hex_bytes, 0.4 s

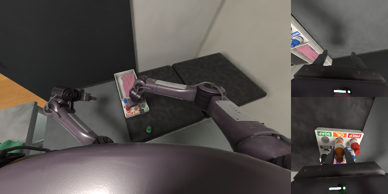R -71 670 349, -13 97 23, -88 0 -48, 31. L -383 606 362, 4 91 42, -100 0 10, 78. Base. Camera 779, 0 85 52, 100 0 0

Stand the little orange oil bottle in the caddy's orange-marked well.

81E80186D800800800BE18008008008008008004A0800800800
